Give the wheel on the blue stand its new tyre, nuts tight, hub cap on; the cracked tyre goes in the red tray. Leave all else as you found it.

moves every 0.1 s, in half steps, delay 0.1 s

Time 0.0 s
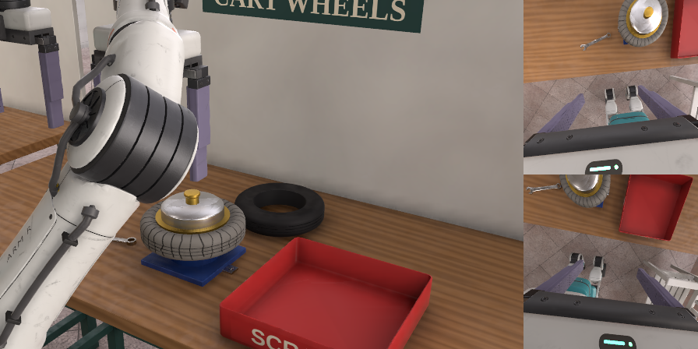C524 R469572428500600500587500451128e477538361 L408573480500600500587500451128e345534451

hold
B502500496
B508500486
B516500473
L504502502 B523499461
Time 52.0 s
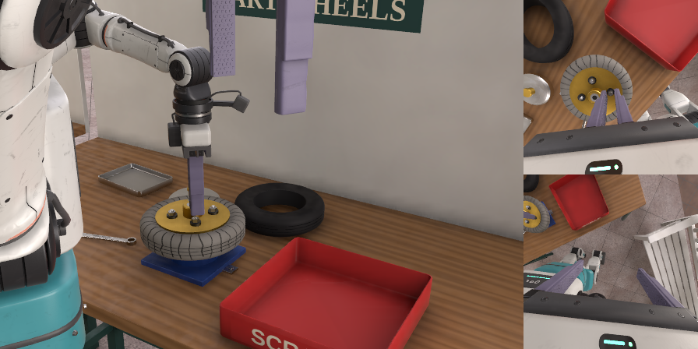C524 R501533379500600500544500410128e472501320 L474622497500600500496500400018e415544542

L502500500500618500500
L500500500500616500500e498506502
L500500500500616500500
L502500500500616500500
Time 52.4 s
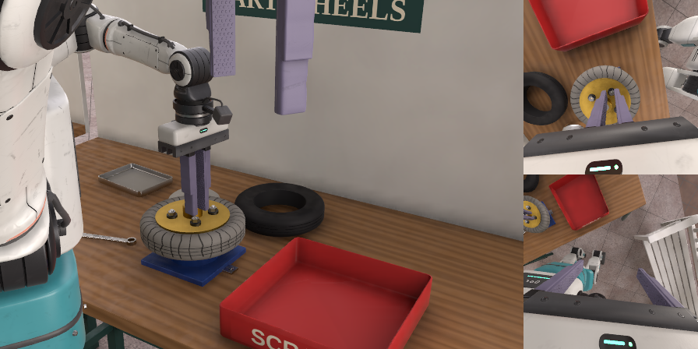C524 R501533379500600500544500410128e472501320 L474622497500600500420500441018e415546542

L502500502500616500500e502504500
L500500500500616500500
L500500500500616500500
L500500500500616500500e500506502
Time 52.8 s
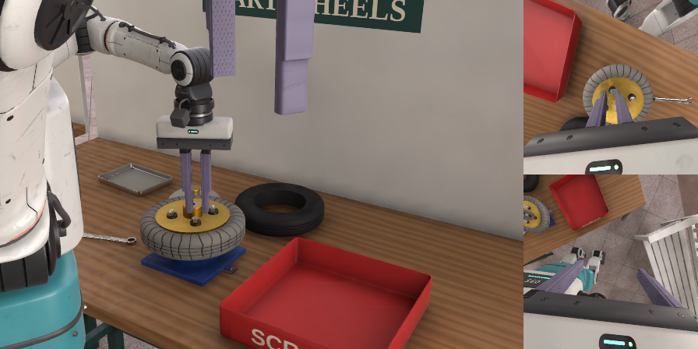C524 R501533379500600500544500410128e472502320 L475622497500600500403500525018e415547542

L502500500500616498500
L502504498500616498500
L496520500500610500500e498508502
L492532503500596500482
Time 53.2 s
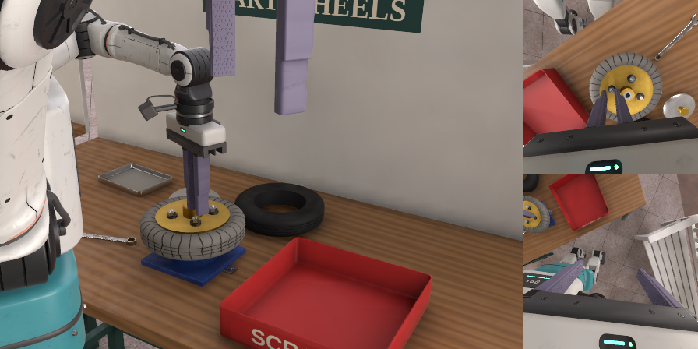C524 R501533379500600500544500410128e472501320 L475623497500600500458500591018e415549543

L494522503500558500500
L498508500500520500500
hold
hold
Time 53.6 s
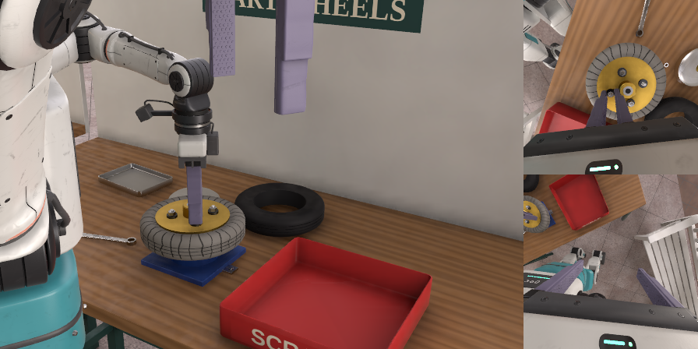C524 R501533379500600500544500410128e472501320 L474626497500600500493500600013e415551543

hold
L500500500500492500500
L500500500500452500500
L500500500500408500500
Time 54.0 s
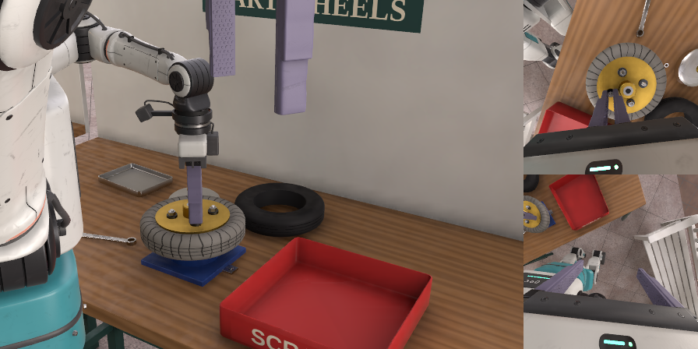C524 R501533379500600500544500410128e472501320 L474626497500600500485500599012e415551543

L500500500500390500500e502494498
L500500500500386500500
L500500500500386500500
L502500500500386500500e502492498
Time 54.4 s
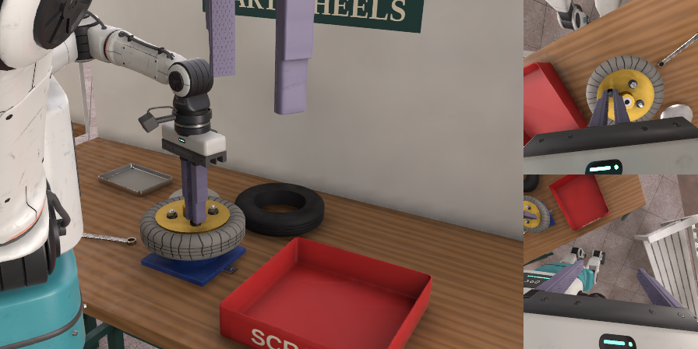C524 R501533379500600500544500410128e472501320 L474626497500600500417500555012e415550543

L502500500500386500500
L502500500500386500500
L502500500500386500500e502492498
L502500500500388500500
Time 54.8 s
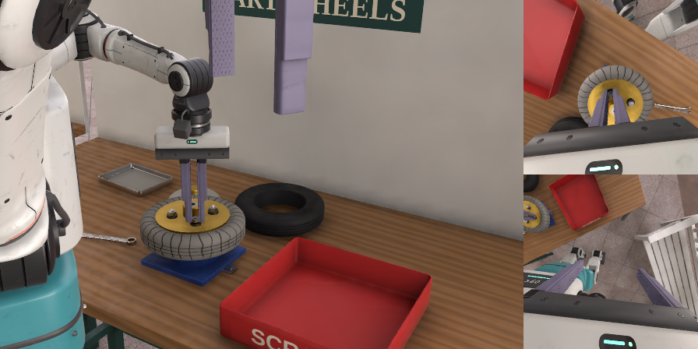C524 R501533379500600500544500410128e472501320 L473626497500600500404500472012e415548543

L504500500500388500500
L504500500500386500500e502494498
L504500500500386500500
L504500500502386498500
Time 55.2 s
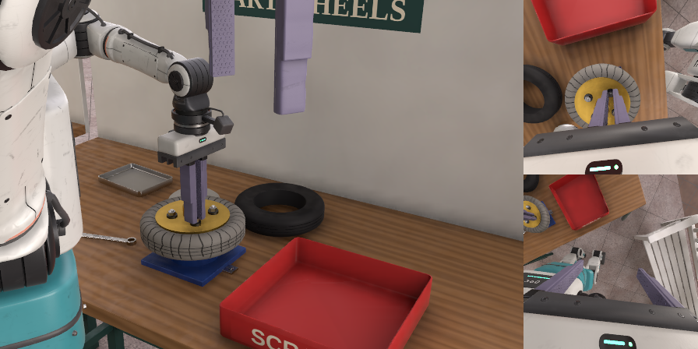C524 R501533379500600500544500410128e472502320 L473626497499600500459499409012e415547542

L504500500502386498500e502490498
L504500502500386498500
L504500502500386500500
L504500502500386500500e502492498
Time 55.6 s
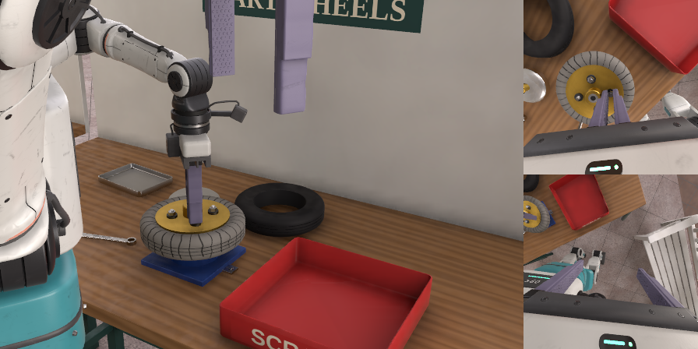C524 R501533379500600500544500410128e472501320 L473626497500600500544500410012e415546542

L504500502500386498500
L504500502502386498500
L504500502502386500500e502490498
L502500504500386500500
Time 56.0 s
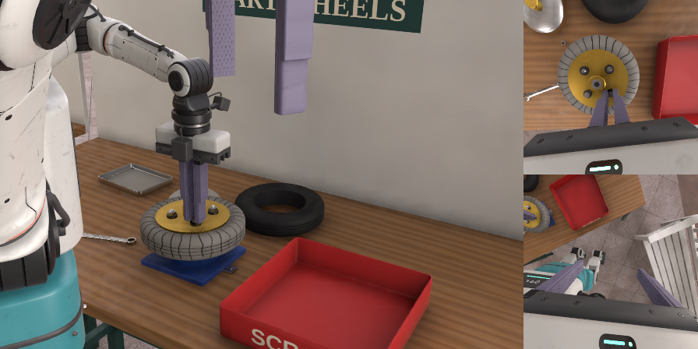C524 R501533379500600500544500410128e472501320 L473626497500600500597500476012e415544542

L502500504500386498500e500490496
L502500504502394500500
L502500502502436500500
L502500502502478500500
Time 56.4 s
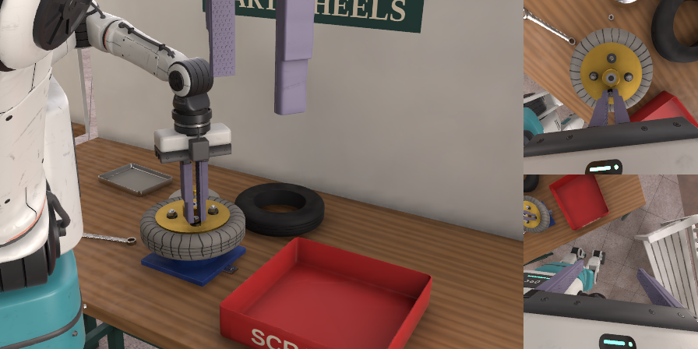C524 R501533379500600500544500410128e472501320 L474626497500600500585501553012e415543541

hold
hold
L502500502500500498510
L502500502500500498506
